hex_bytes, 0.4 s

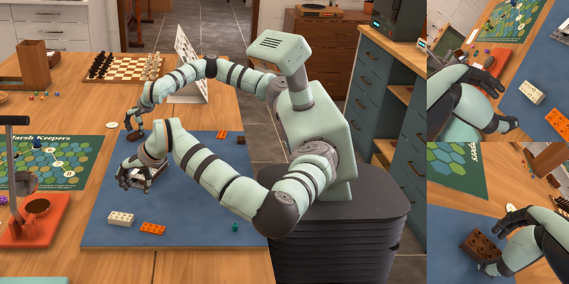R -272 722 1337, 0 100 0, -79 0 62, 44, tips 13 11 104, 20 67 105, 5 68 105. L -174 606 821, 0 100 0, 94 0 -34, 39, tips 13 -13 105, 21 -65 106, 5 -65 105. Base. Camera 775, 2 50 87, 100 -3 0

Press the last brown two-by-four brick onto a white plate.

8047FB89F80080080075D800800800800800800800800800800800800800800800830800800800800800800800800800800800800
